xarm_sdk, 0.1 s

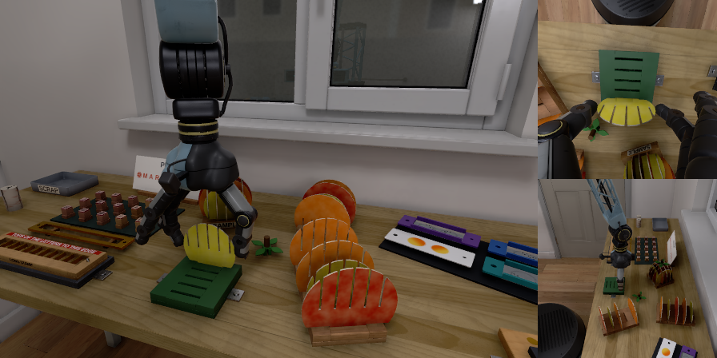R 545 -240 69, -2 0 -100, 40 92 -1, 98, tips 0 -63 176, 30 111 168, 0 58 178, -30 110 168. Camera 87 -297 344, 93 -10 -34, -11 -99 0
arm.set_servo_cartesian([544.7, -239.6, 68.5, -179.5, -0.8, 156.2])
arm.set_gripper_position(545)
arm.move_thumb(0.0, -62.9, 175.9)
arm.move_index(30.3, 110.9, 167.5)
arm.move_middle(0.0, 58.0, 178.0)
arm.move_ring(-30.3, 110.3, 167.9)

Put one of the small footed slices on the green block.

arm.set_servo_cartesian([544.8, -239.7, 85.4, -179.5, -0.8, 156.2])
arm.set_gripper_position(561)
arm.move_thumb(0.0, -64.9, 175.9)
arm.move_index(30.3, 110.8, 167.6)
arm.move_middle(0.0, 60.0, 178.0)
arm.move_ring(-30.3, 110.2, 167.9)
